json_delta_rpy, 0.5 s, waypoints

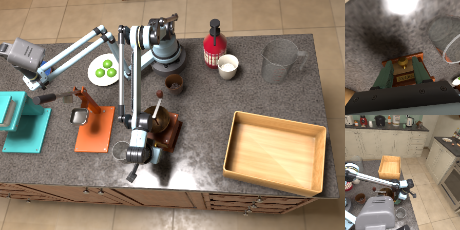R 283 -312 57, -25 25 -94, -86 -51 10, 46. Camera 650 -355 1019, -40 17 -90, 65 75 -14

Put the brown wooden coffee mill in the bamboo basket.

{"arm": {"position": {"x": 31.0, "y": 3.6, "z": 98.1}, "rotation": {"roll": -17.4, "pitch": 0.1, "yaw": -11.3}}}
